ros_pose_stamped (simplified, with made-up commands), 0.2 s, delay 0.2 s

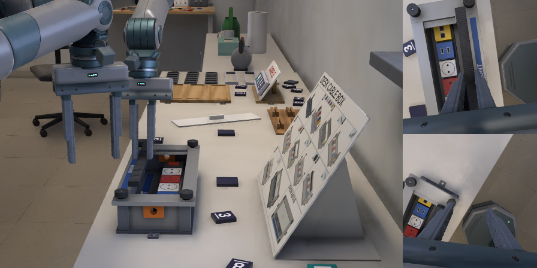R 444 -341 173, 0 0 -100, -93 -37 0, 70. L 509 -139 108, 0 -21 -98, -100 0 0, 20. Base. Camera 672 -1435 533, -3 96 -28, 100 3 0
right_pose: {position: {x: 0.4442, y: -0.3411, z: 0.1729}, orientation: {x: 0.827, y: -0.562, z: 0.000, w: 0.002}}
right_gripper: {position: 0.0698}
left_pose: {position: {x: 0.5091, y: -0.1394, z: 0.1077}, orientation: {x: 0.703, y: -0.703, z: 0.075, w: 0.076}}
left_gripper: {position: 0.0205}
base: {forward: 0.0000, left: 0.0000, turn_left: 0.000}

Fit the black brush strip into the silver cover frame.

right_pose: {position: {x: 0.4445, y: -0.3418, z: 0.1726}, orientation: {x: 0.827, y: -0.562, z: 0.000, w: 0.001}}
left_pose: {position: {x: 0.5088, y: -0.1394, z: 0.1037}, orientation: {x: 0.703, y: -0.703, z: 0.075, w: 0.076}}
left_gripper: {position: 0.0000}
base: {forward: 0.0002, left: 0.0002, turn_left: 0.000}
